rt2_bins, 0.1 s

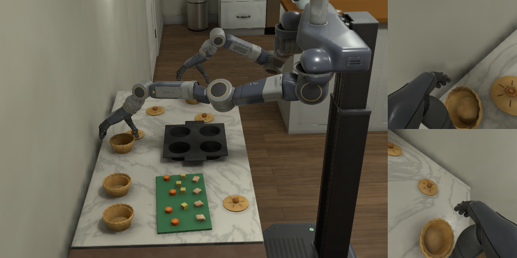R 481 -401 102, 0 0 -100, 99 -13 0, 96, tips 15 -19 119, 21 113 120, 4 114 122, -13 114 118, -28 111 97. L 764 12 66, 0 -1 -100, -99 13 0, 96, tips 15 19 120, 21 -112 120, 4 -114 121, -13 -114 118, -28 -111 98. Base. Camera 437 1659 1021, 2 -87 -49, -100 -1 -3

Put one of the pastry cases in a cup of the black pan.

0 127 128 128 128 128 128 0 128 128 128 128 128 128 128 128 128 128 128 128 128 128 128 128 128 128 128 128 128 0 128 128 128 128 128 128 128 128 128 128 128 128 128 128 128 128 128 128
